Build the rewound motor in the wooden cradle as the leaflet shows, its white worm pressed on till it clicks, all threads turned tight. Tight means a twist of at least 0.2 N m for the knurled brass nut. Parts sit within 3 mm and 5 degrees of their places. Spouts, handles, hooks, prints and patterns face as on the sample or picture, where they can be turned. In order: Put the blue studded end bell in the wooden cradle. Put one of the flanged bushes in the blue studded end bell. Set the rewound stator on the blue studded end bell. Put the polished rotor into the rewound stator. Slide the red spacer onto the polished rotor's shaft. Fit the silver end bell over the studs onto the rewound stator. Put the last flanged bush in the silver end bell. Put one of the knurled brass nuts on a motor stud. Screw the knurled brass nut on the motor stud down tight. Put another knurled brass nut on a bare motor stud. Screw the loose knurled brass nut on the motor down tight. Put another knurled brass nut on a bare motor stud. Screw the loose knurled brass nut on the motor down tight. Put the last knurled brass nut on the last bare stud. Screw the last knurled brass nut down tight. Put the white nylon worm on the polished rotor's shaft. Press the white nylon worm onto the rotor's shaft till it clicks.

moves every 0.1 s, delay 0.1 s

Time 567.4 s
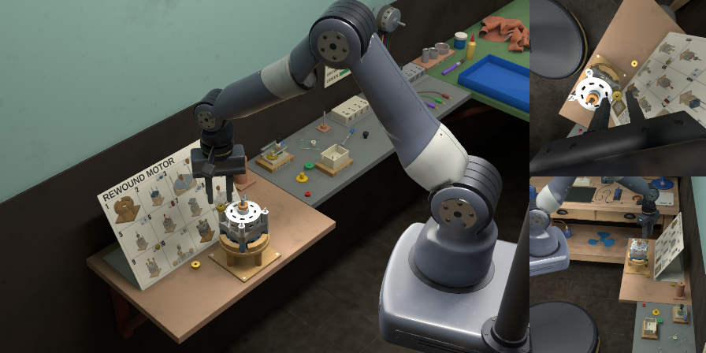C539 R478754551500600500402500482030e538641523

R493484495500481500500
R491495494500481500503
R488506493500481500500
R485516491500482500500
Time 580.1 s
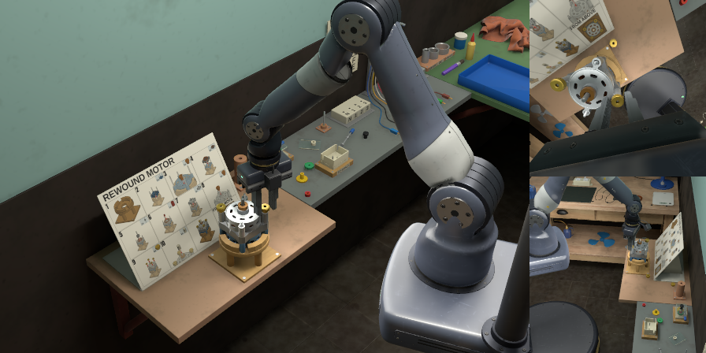C539 R503763550502600499575499566027e545636526

R501499500500489501500
hold
R500500500500500500482
hold
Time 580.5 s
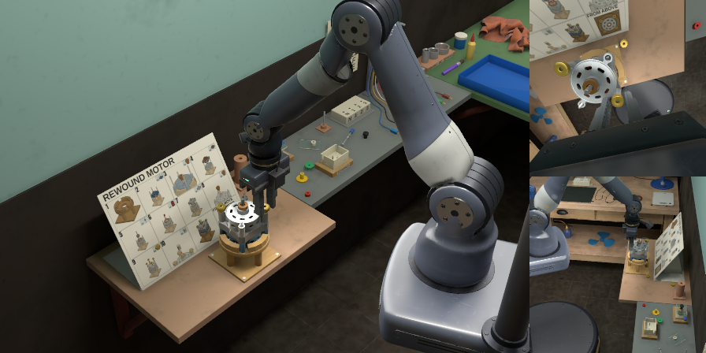C539 R503763550501600499568500573024e545636526

hold
hold
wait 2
R501499500500523500500
R501499500500547500500
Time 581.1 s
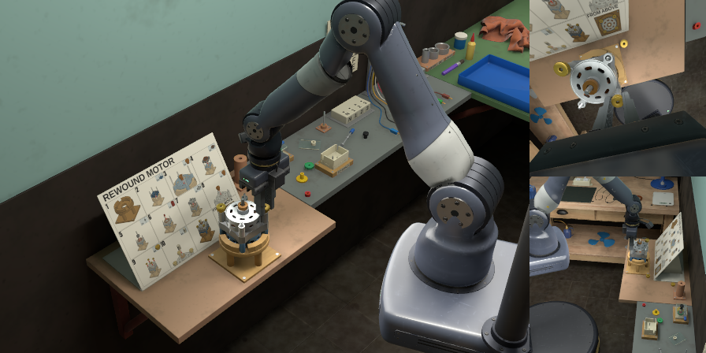C539 R503763550501600499571500570019e545636526

R501499500499555500500
R501499500499555500500
R501499500499555500500
R501499500499555500500
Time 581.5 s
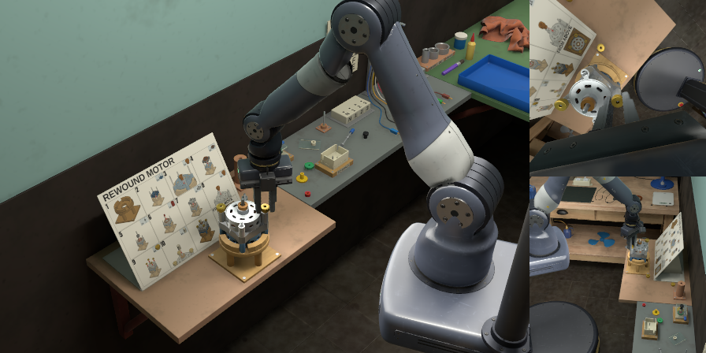C539 R503763550501600499600499496019e545636526

R501499500499555500500
R501499500499555500500
R500499500499554500500
R500499500499555501500
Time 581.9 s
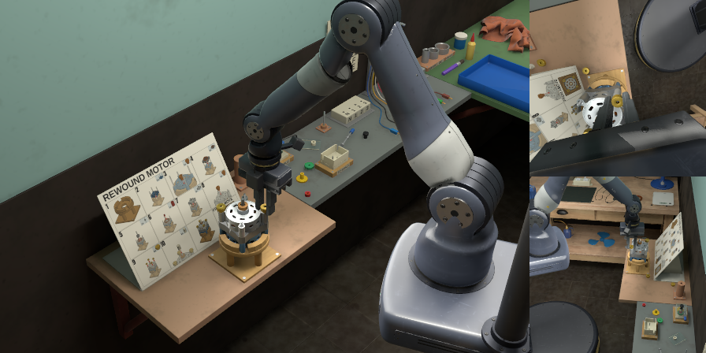C539 R503763550501600500564499423019e545636526

R500499500499555501500
R500499500499556501500
R500499500499555501500
R500499500499554501500
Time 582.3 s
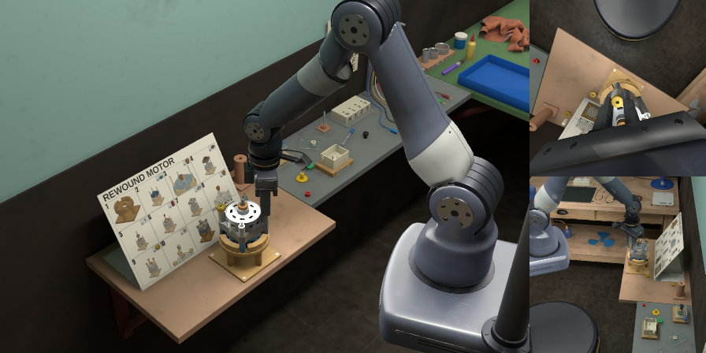C539 R503763550500600500485500401019e545636526

R501499500499555501500
R501499500500555501500
R501499500500555501500
R501499500500556501500
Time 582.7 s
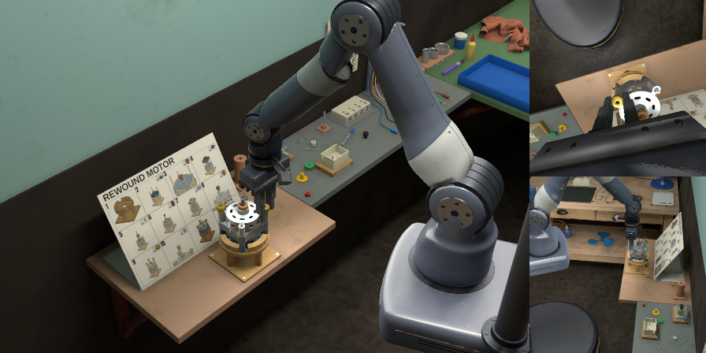C539 R503763550501600500417501444019e545636526

R501499500500555501500
R501499500500554501500
R501499500500555501500
R501499500500555501500
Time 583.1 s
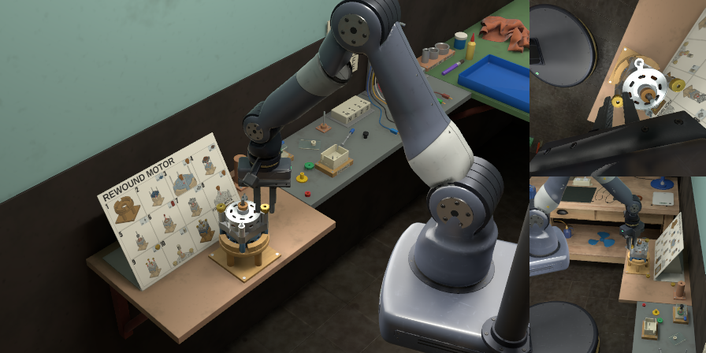C539 R503763550501600500403501525019e545636526

R501499500500554501500
R501499500500555501500
R501499500500555500500
R501499500500555500500
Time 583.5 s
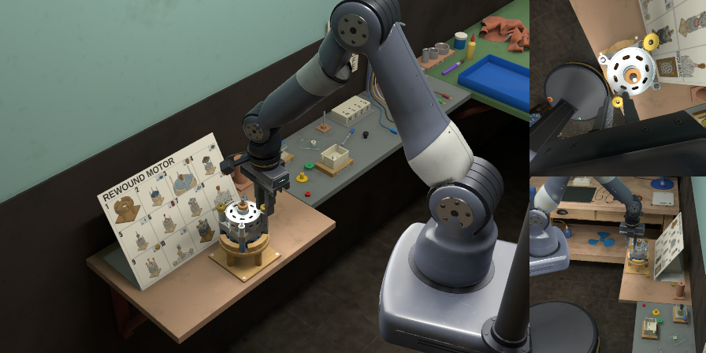C539 R503763550501600500453501588019e545636526

R501499500500555500500
R501499500500552500510
R501499500500532500508
R501499500500511500500
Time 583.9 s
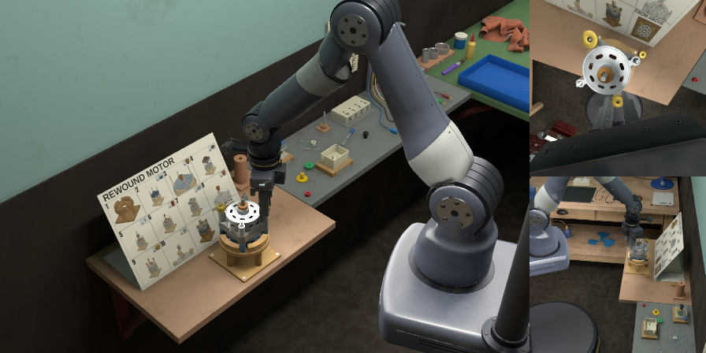C539 R503763550501600499528500596019e545636526

R501499500500502500500
hold
hold
hold
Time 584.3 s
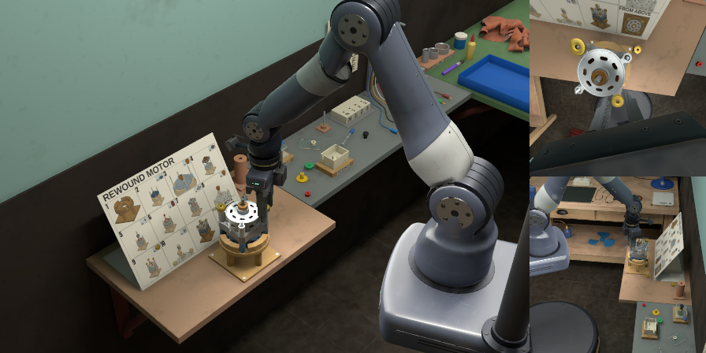C539 R503763550501600499532500595027e545636526

hold
R500500500500476500500
R500500500500453500500
R501499500500446501500
R501499500500446501500
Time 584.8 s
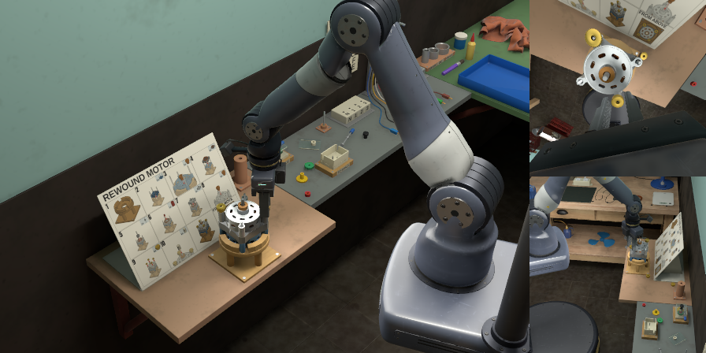C539 R503763550502600500497500600027e545636526

R501500500500445500500
R501500500500445500500
R501499500500445500500
R501499500501445500500
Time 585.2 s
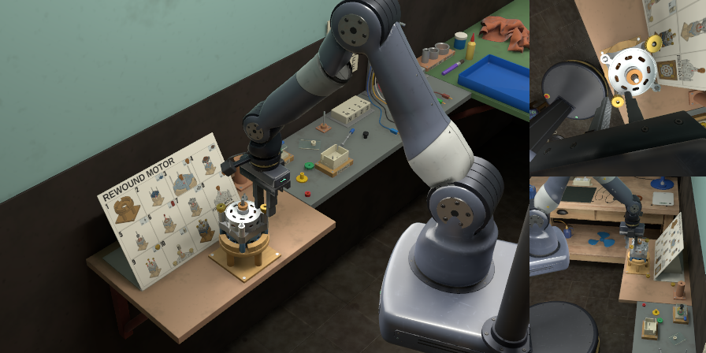C539 R503763550501600500418501557027e545636526

R500500500500446500500
R500500500500445500500
R501499500500444501500
R501499499500444500500
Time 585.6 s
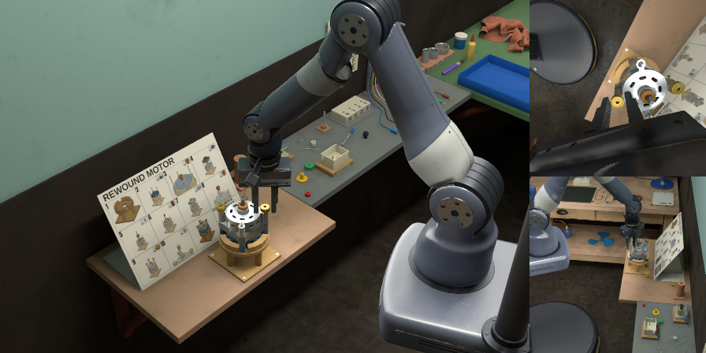C539 R503764550500600500403500477027e546636526

R501500500500445500500
R500500500500446500500
R501499500500446500500
R501499500500445500500
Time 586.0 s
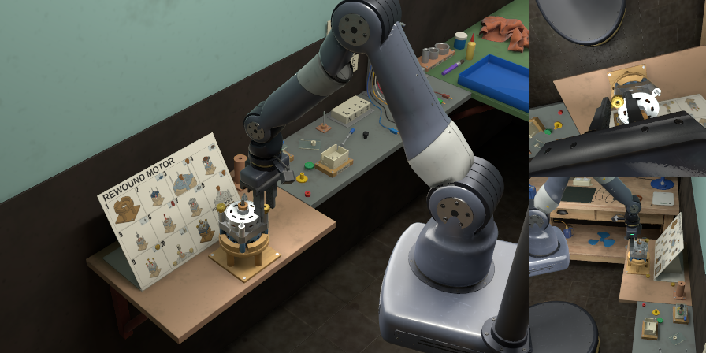C539 R503764550500600499443500418027e545636526

R501499500500444500500
R500500500500446501500
R500500500500445501500
R501500500501445500500
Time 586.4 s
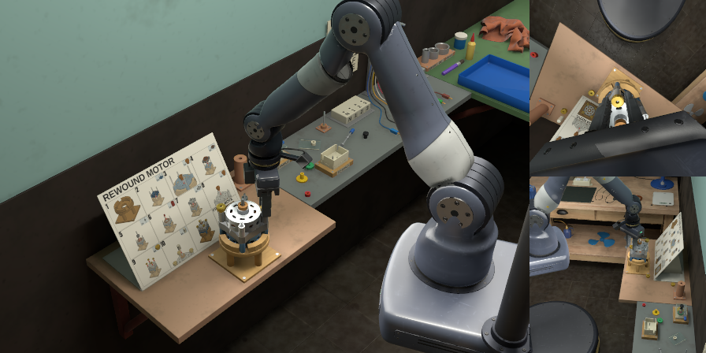C539 R503763550500600499523499403027e545636526

R501499500501445500500
R501499499500446500500
R501499500500445500500
R501500500500445500500
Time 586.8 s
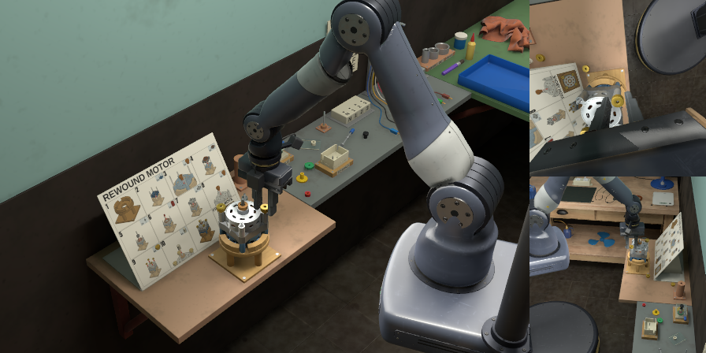C539 R503763550501600499592499461027e545636526

R500500500500445501500
R500499500500445501500
R501499500501445500500
R501500500501448500500
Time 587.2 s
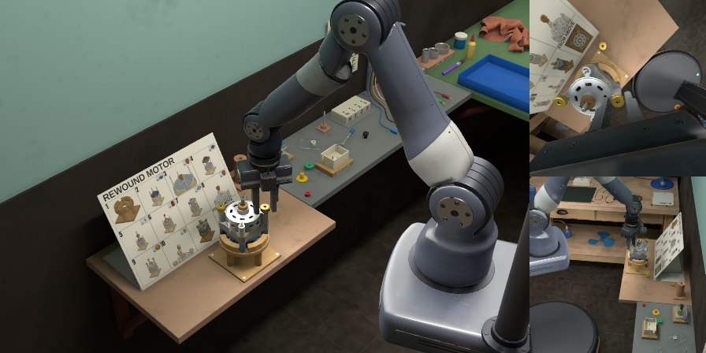C539 R503763550501600499591500542027e545636526

R501500500500468500500
R501499500500489500500
hold
R500500500500500501482
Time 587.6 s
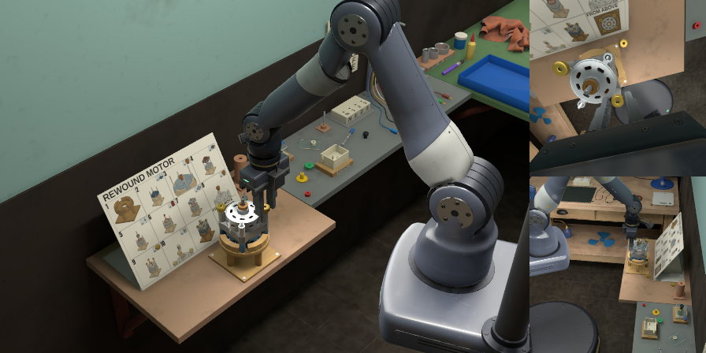C539 R503763550501600500567499574027e545636526

hold
hold
R501499500
hold
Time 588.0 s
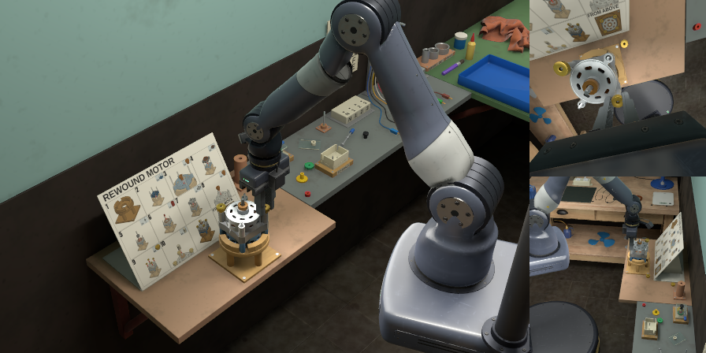C539 R503764550501600500568500574018e545636526

hold
R501499500499524500500
R501499500499547500500
R501499500499554500500
R501499500500555500500
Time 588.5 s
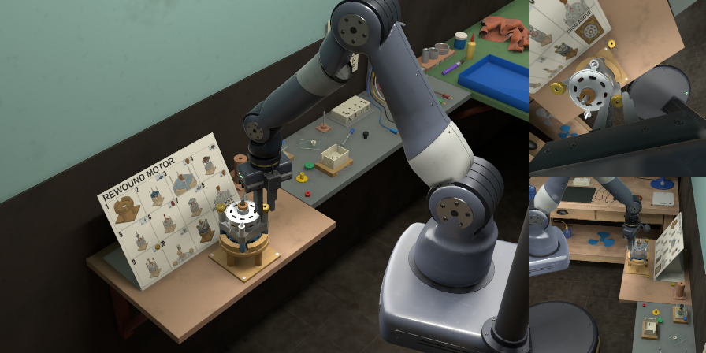C539 R503764550501600499596500527018e545636526

R501499500500555500500
R501499500499555500500
R501499500499555500500
R501499500499556500500
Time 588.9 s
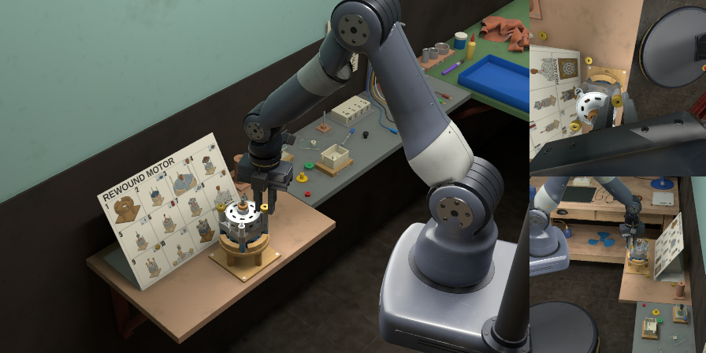C539 R503764550500600499584500446018e545636526

R501499500499554500500
R501499500499554500500
R501499500499555500500
R501499500499556500500
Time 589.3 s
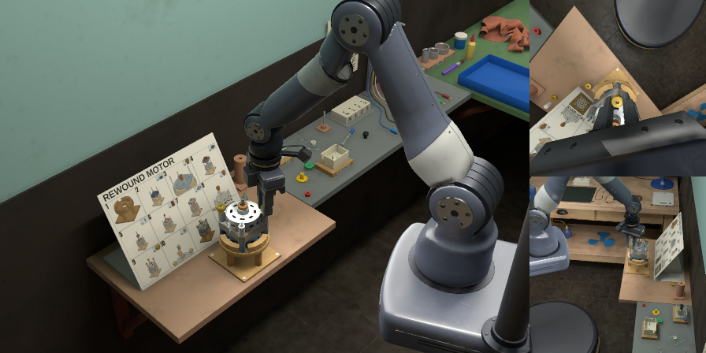C539 R503764550500600500517500401018e545636526

R501499500499555500500
R501499500499554500500
R501499500499555500500
R501499500499555501500
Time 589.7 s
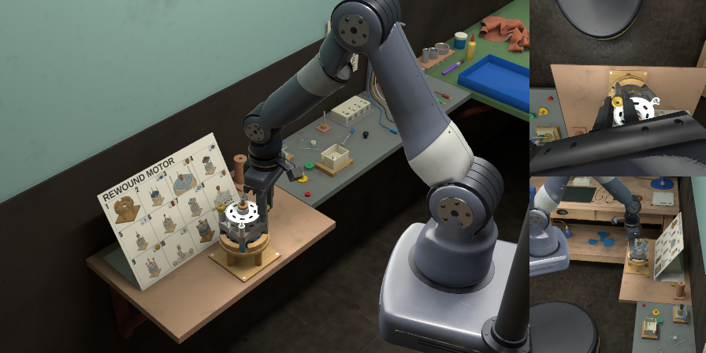C539 R503764550501600500438501421018e545636526

R501499500499555501500
R501499500499555501500
R501499500499555501500
R501499500500555501500
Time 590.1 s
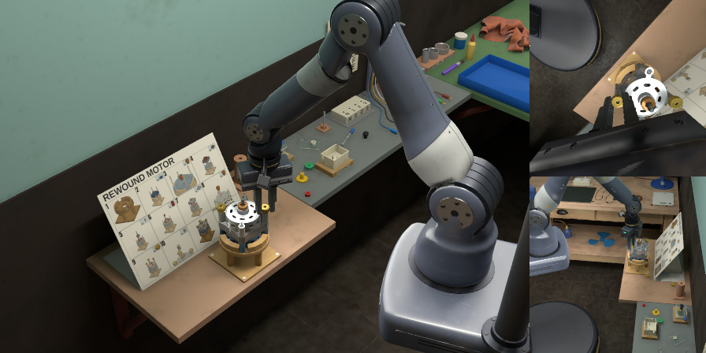C539 R503764550501600500400501494018e545636526

R501499500500555501500
R501499500500555501500
R501499500500554501500
R501499500500555500500
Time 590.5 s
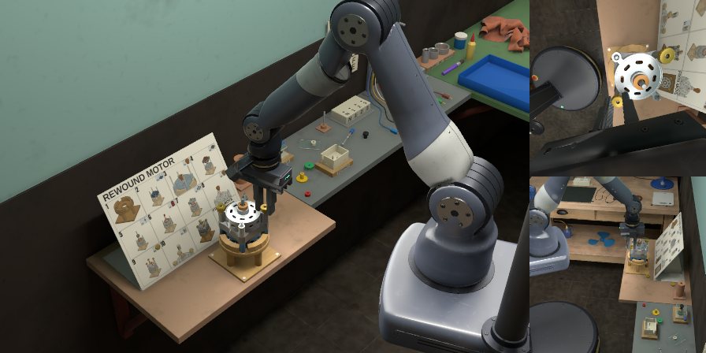C539 R503764550501600500421501562018e545636526

R501499500500555500500
R501499500500555500500
R501499500500555500500
R501499500500551500510
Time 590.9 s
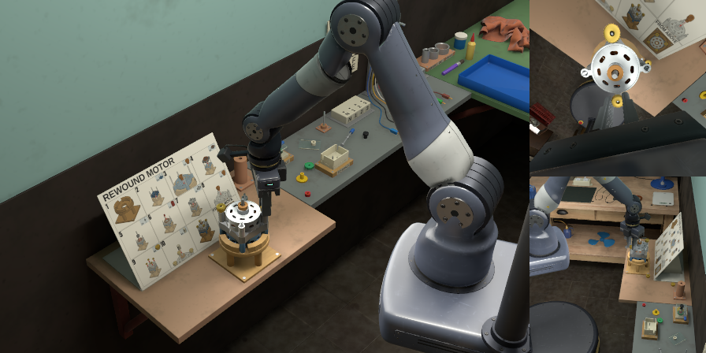C539 R503764550501600500504500600018e545636526

R501499500500532500509
R501499500500512500500
hold
hold
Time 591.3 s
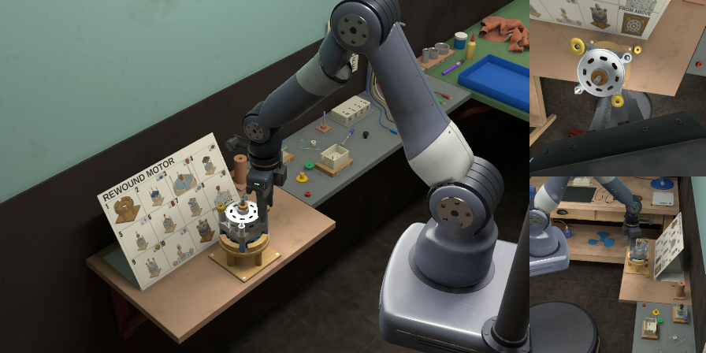C539 R503764550501600499532500595027e545636526

hold
R500500500500476500500
R500500500500453500500
R501499500500446500500
R501499500500446501500
